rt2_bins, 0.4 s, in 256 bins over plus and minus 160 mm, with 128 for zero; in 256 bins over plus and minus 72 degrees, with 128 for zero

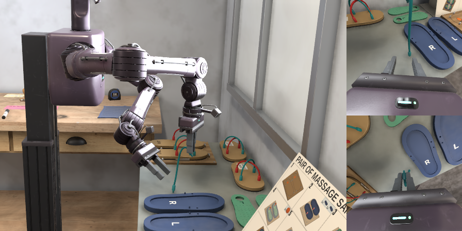R 462 -275 169, 0 0 -100, -48 -88 0, 11. L 373 -227 56, 70 -40 -59, -50 -87 0, 44. Base. Camera 278 -1625 657, 8 96 -26, 100 -8 4

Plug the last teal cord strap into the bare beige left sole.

0 123 120 128 128 128 128 254 139 103 114 128 128 128 153 128 128 128
